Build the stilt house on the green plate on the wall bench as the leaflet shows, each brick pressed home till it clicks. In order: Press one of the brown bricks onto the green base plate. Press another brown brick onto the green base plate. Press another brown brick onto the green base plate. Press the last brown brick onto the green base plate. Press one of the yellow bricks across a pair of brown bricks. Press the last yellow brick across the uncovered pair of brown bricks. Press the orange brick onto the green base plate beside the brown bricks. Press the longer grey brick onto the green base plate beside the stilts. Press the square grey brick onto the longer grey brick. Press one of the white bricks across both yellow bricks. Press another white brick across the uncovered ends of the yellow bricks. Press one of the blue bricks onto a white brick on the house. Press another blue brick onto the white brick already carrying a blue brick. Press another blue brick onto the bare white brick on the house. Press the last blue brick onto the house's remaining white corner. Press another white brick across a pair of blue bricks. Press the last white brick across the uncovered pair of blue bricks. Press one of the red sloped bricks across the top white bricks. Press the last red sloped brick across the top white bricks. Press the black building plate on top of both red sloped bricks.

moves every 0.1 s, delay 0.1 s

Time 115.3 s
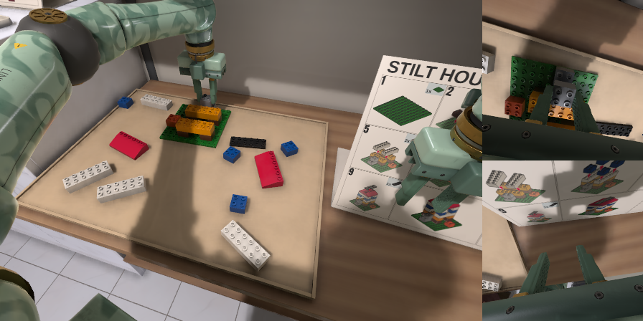C548 R571581299500600500597500477043e617536244 L476597392500600499597500477030e439535331 E527548

L499500499
hold
hold
L499500498
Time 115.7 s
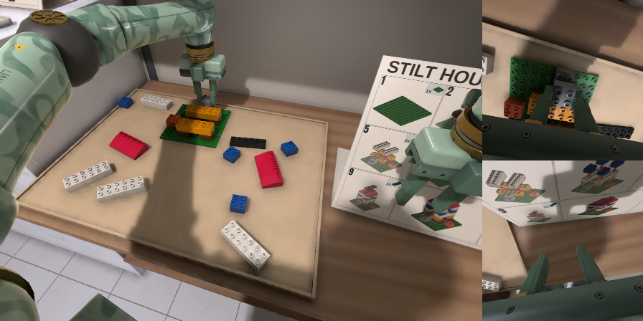C548 R571581299500600500597500477043e617536244 L476598392500600500597500477030e438536331 E527548

L499500497
L498502497
L498503498499499500500
L499504499
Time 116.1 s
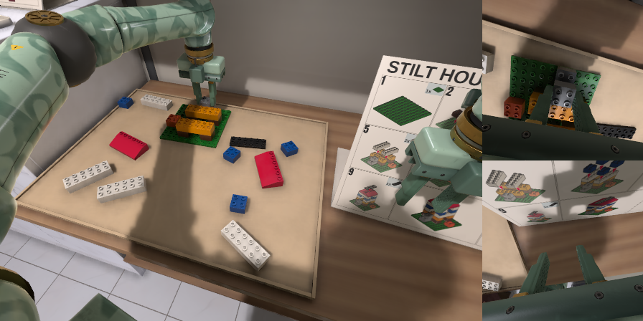C548 R571581299500600500597500477043e617536244 L476599391500600500597500477030e437536331 E527548

L500504499500500500500
L500505499
L500506499
L500509499
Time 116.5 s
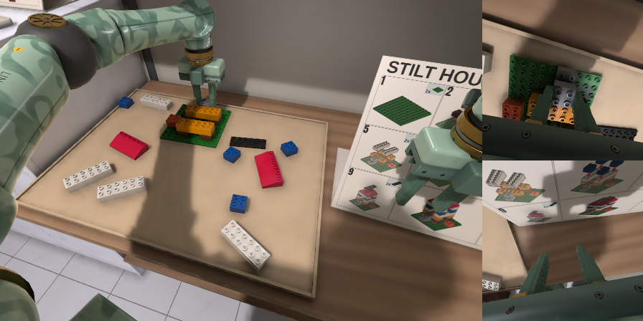C548 R571581299500600500597500477043e618536245 L476600392500600500597500478030e437537331 E527548

L500511499
L500514499499500501500
L500516499498500501500
L500517499
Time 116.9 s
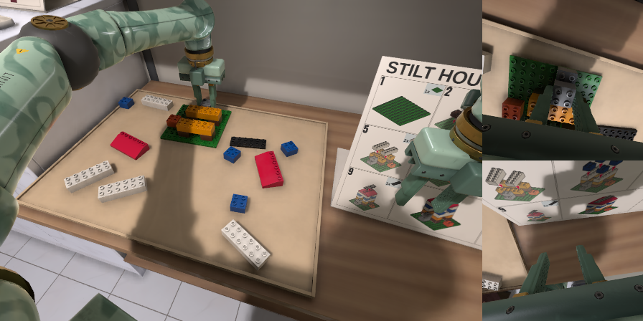C548 R571581300500600500597500477043e618537245 L476600392500600500597500478030e438537332 E527548

hold
hold
L500508499499500501500
L500501499
L501498499
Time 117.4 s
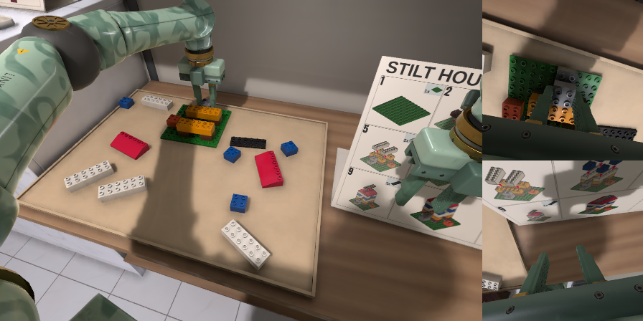C548 R571581300500600500597500477043e618537245 L476600392500600500598500478030e438537331 E527548

hold
L501499499
hold
L499501500
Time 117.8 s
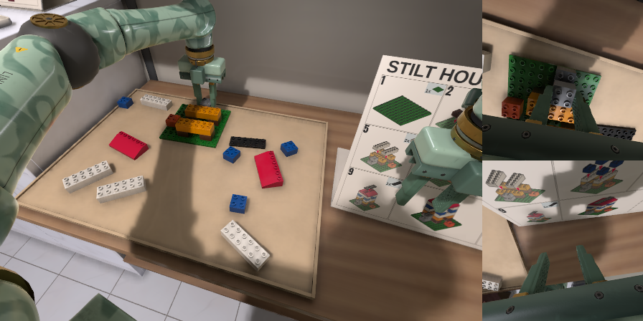C548 R571581299500600500597500477043e617536244 L476600391499600499598500478030e438537331 E527548

L498501499
L499501498
L501501498
L501502499
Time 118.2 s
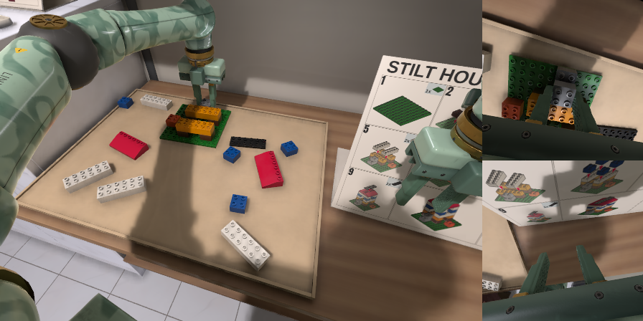C548 R571581299500600500597500477043e618536244 L476600391499600499597500478030e437537331 E527548

L500505500
L500507500
L500509500
L500510500
